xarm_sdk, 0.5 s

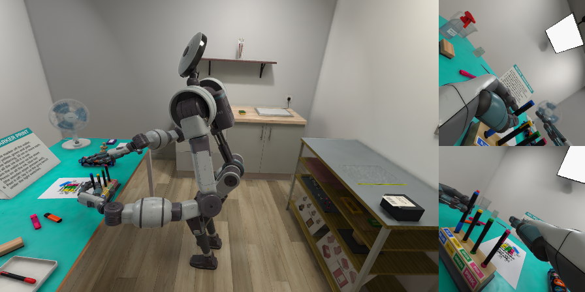R 596 219 102, 34 30 -89, 72 52 46, 36, tips 73 128 92, 38 178 119, 6 189 126. L 533 428 133, 51 -86 1, -86 -51 -5, 7, tips 22 -42 154, 33 -70 155, 9 -69 155. Base. Camera -258 1206 810, 15 -90 -42, -98 -19 5
right.set_servo_cartesian([595.8, 219.5, 102.3, 152.9, -2.5, 126.8])
right.set_gripper_position(254)
right.move_thumb(73.4, 127.7, 91.9)
right.move_index(37.9, 177.8, 119.1)
right.move_middle(6.3, 189.4, 126.0)
left.set_servo_cartesian([533.0, 428.0, 132.6, -79.3, -87.2, -159.9])
left.set_gripper_position(49)
left.move_thumb(21.6, -42.1, 153.9)
left.move_index(33.5, -70.1, 154.6)
left.move_middle(9.4, -68.6, 155.1)
base.move(0.0, 0.0, 0.0)

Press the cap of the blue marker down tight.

right.set_gripper_position(252)
right.move_thumb(72.8, 127.9, 92.0)
left.set_servo_cartesian([532.9, 428.0, 120.1, -78.6, -87.3, -160.6])
left.set_gripper_position(0)
left.move_thumb(22.3, -52.6, 151.0)
left.move_index(32.7, -65.9, 153.5)
left.move_middle(8.7, -62.0, 152.3)
base.move(-0.2, 0.2, 0.0)
